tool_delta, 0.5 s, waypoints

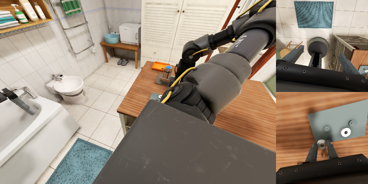R 240 493 452, 0 100 0, -96 0 28, 29. L -354 259 121, 0 100 0, 52 0 86, 110. Base. Head -59 46. Camera 544, 0 72 70, 100 0 0

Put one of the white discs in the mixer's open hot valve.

R404454442500500461472 L500499500500500500500 B500500500
